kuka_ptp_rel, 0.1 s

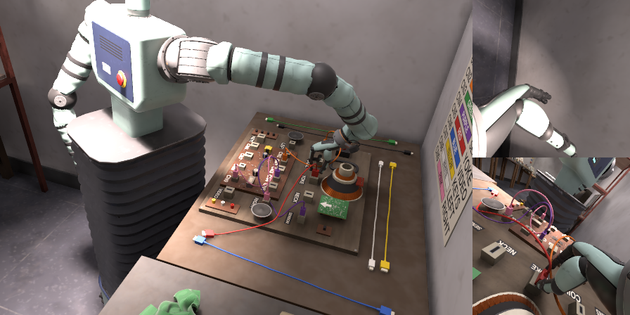R joints 72 64 -115 60 -57 95 22, 378 -413 869, -21 -4 -98, -45 89 6, 12, tips 12 20 105, 13 52 107, 6 37 56. L joints -35 16 -38 54 26 93 100, 53 303 710, 94 1 35, -27 -61 74, 81, tips 13 10 103, 18 -89 104, 3 -90 105. Torso joints 320. Base. Camera -516 -1016 1613, 55 61 -56, 76 -65 4

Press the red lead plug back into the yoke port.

R: PTP_REL {A1 -0.01, A2 -0.03, A3 0.00, A4 -0.06, A5 0.00, A6 0.04, A7 -0.04}
R: GRIP(13.4)
R: SET_index({index_x 0.1, index_y 1.5, index_z 0.2})
